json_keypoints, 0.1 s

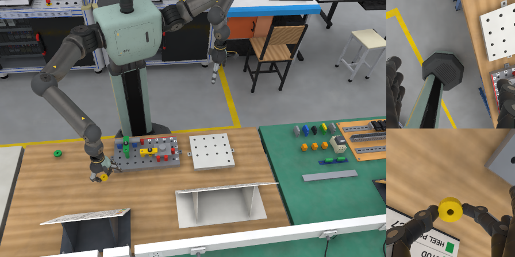R 588 -373 101, 1 -1 -100, -29 96 -1, 28, tips 0 -24 144, 23 84 143, 0 21 146, -23 80 144. L 405 329 353, 0 0 -100, 72 -69 0, 126, tips 0 76 145, 23 -74 147, 0 -74 147, -23 -74 147. Base. Camera 1429 -395 1379, -55 33 -77, 47 88 4
{"right": {"points": [587.1, -372.1, 221.2, 594.7, -396.1, 101.4, 581.1, -350.5, 100.9], "thumb": [0.0, -23.9, 144.3], "index": [23.0, 84.1, 142.5], "middle": [0.0, 21.4, 146.1], "ring": [-23.0, 80.3, 143.9]}, "left": {"points": [405.4, 329.2, 473.2, 458.1, 279.0, 353.0, 352.3, 379.8, 353.3], "thumb": [0.0, 75.7, 144.9], "index": [23.0, -74.1, 146.5], "middle": [0.0, -74.1, 146.5], "ring": [-23.0, -74.1, 146.5]}, "base": [0.0, 0.0, 0.000]}

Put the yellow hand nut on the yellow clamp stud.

{"right": {"points": [575.0, -324.4, 233.3, 580.2, -340.6, 113.4, 569.4, -309.4, 113.3], "thumb": [0.0, -8.5, 139.0], "index": [23.0, 81.1, 143.5], "middle": [0.0, -3.3, 136.7], "ring": [-23.0, 77.2, 145.6]}, "left": {"points": [405.1, 329.1, 473.3, 457.9, 278.9, 353.2, 352.2, 379.7, 353.4]}, "base": [0.0, 0.1, 0.000]}
